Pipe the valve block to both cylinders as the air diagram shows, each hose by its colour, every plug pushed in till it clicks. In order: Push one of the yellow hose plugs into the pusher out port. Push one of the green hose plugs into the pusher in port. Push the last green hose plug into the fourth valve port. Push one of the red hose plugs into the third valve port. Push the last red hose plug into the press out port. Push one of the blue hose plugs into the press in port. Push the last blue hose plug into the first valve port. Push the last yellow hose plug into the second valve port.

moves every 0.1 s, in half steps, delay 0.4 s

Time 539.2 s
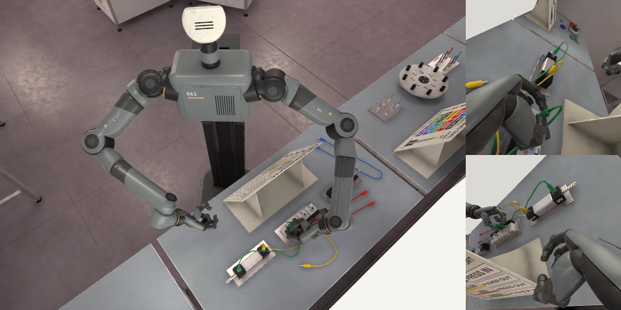C556 R467788373567528569537569437012t517527608i526566609m506544575r487540566e366724416 L543805363432548555545468583000t515465607i525445611m506455563r486457556e588725428

L502498500483500479500
L502500498485500481500t503488495i499513492e515466511
L502500498489500489500t504486494i499515490m500500501
L504502498496500498500t504484492i499516488
L504502498506500508500t505482491i499518487
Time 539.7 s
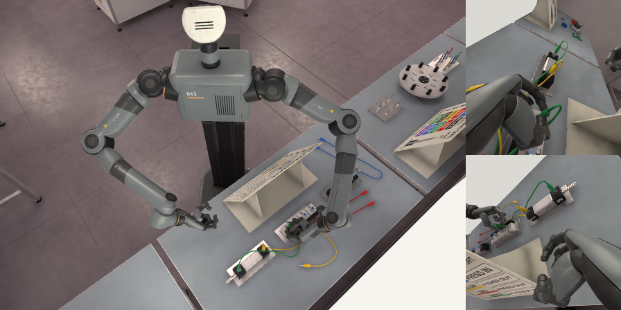C556 R467788373567528569537569437012t517527608i526566609m506544575r487540566e366724416 L543805362436557552543470585000t516465608i525445611m506455563r486457556e590722430

L504504498511500515500t505481489i499520485
L502510498509500512500t505480489
L502516498
L502520500502500500500
L502524500
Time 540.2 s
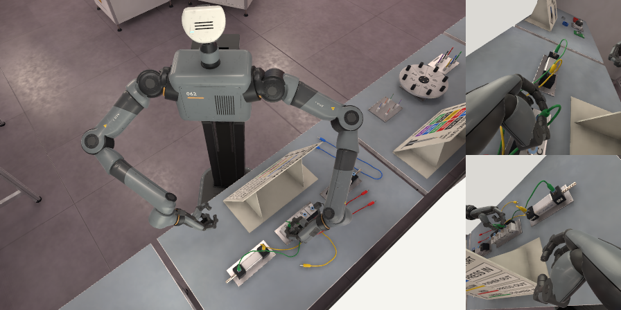C556 R467788373567528569537568437012t517527608i526566609m506544575r487540566e366724416 L543805363438560550542472586000t515465608i525445611m506455563r486457556e592718431

hold
hold
hold
L502506500
L500498500
